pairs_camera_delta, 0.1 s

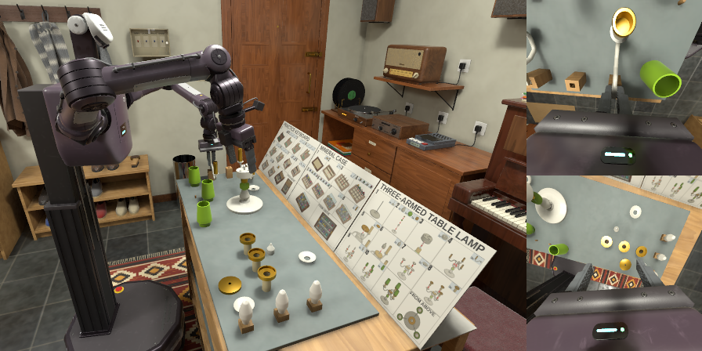R -60 -34 909, 15 84 53, 66 32 -68, 80. L -258 -62 1596, -3 89 46, -94 14 -32, 10. Base. Camera 714, 1 -91 -41

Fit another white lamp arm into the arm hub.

R: position x=+0 y=+0 z=+0 | L: position x=+11 y=-10 z=-26 rotation rx=-0.2 ry=+4.3 rz=+1.6 grip=-10 | base forward=+0 left=+0 turn_left=+0.0
